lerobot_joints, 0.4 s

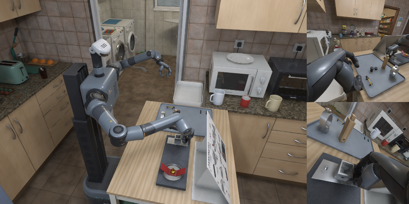R joints 59 63 -54 89 103 -60 -36, 636 -205 56, -1 0 -100, 40 92 -1, 19, tips 15 30 123, 25 65 125, 6 66 124, -13 40 64. L joints -17 69 37 124 112 -65 20, 463 322 223, -1 -66 -76, -98 17 -13, 12, tips 17 -26 108, 26 -66 109, 6 -44 74, -13 -40 66. Torso joints 659. Base. Camera 551 -1179 1005, -10 82 -56, 99 12 0
{"right_j1.pos": 58.5, "right_j2.pos": 63.1, "right_j3.pos": -54.5, "right_j4.pos": 88.7, "right_j5.pos": 103.3, "right_j6.pos": -60.2, "right_j7.pos": -36.5, "right_grip.pos": 20, "right_thumb_x.pos": 15.1, "right_thumb_y.pos": 29.6, "right_thumb_z.pos": 122.9, "right_index_x.pos": 25.1, "right_index_y.pos": 64.6, "right_index_z.pos": 124.7, "right_middle_x.pos": 5.6, "right_middle_y.pos": 66.3, "right_middle_z.pos": 124.4, "right_ring_x.pos": -13.1, "right_ring_y.pos": 40.2, "right_ring_z.pos": 64.4, "left_j1.pos": -17.2, "left_j2.pos": 69.4, "left_j3.pos": 37.4, "left_j4.pos": 123.9, "left_j5.pos": 111.6, "left_j6.pos": -64.5, "left_j7.pos": 20.2, "left_grip.pos": 13, "left_thumb_x.pos": 17.4, "left_thumb_y.pos": -26.1, "left_thumb_z.pos": 108.1, "left_index_x.pos": 25.7, "left_index_y.pos": -66.1, "left_index_z.pos": 108.9, "left_middle_x.pos": 5.6, "left_middle_y.pos": -44.1, "left_middle_z.pos": 74.4, "left_ring_x.pos": -13.1, "left_ring_y.pos": -40.4, "left_ring_z.pos": 66.3, "t1.pos": 659.5, "forward.pos": 0.0, "left.pos": 0.0, "turn_left.pos": 0.0}

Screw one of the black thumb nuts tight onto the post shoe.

{"right_j1.pos": 57.5, "right_j2.pos": 67.2, "right_j3.pos": -57.1, "right_j4.pos": 96.1, "right_j5.pos": 95.0, "right_j6.pos": -52.2, "right_j7.pos": -18.4, "right_grip.pos": 30, "right_thumb_x.pos": 17.5, "right_thumb_y.pos": 21.7, "right_thumb_z.pos": 123.7, "right_index_x.pos": 25.1, "right_index_y.pos": 67.7, "right_index_z.pos": 125.2, "right_middle_x.pos": 5.6, "right_middle_y.pos": 68.4, "right_middle_z.pos": 124.7, "right_ring_x.pos": -13.1, "right_ring_y.pos": 40.2, "right_ring_z.pos": 66.9, "left_j1.pos": -17.3, "left_j2.pos": 69.3, "left_j3.pos": 37.4, "left_j4.pos": 123.9, "left_j5.pos": 111.6, "left_j6.pos": -64.5, "left_j7.pos": 20.1, "left_grip.pos": 13, "left_thumb_x.pos": 17.4, "left_thumb_y.pos": -26.2, "left_thumb_z.pos": 108.1, "left_index_x.pos": 25.3, "left_index_y.pos": -66.2, "left_index_z.pos": 108.8, "left_middle_x.pos": 5.6, "left_middle_y.pos": -44.1, "left_middle_z.pos": 74.6, "left_ring_x.pos": -13.3, "left_ring_y.pos": -40.0, "left_ring_z.pos": 65.8, "t1.pos": 659.9, "forward.pos": 0.0, "left.pos": 0.0, "turn_left.pos": 0.0}
